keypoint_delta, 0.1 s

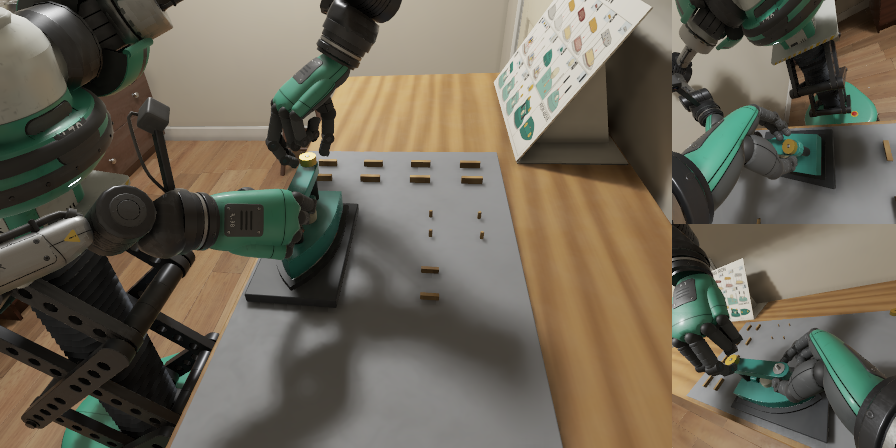R -86 321 469, 15 58 80, 98 -1 -18, 13, tips 15 27 124, 15 64 125, 7 45 63, -10 43 56, -22 42 51. L -67 297 574, 2 100 1, 94 -2 35, 33, tips 15 -23 125, 24 -71 125, 6 -71 125, -10 -40 66, -22 -40 59. Base. Camera 442, -5 60 80, 100 9 0

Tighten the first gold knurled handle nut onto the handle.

R500500500512501498487501502t501520494i503483494m500500500r499500501l500500500 L500500502480501516516499479t500500500i500500500m500500500r500500500l500500500 B500500500
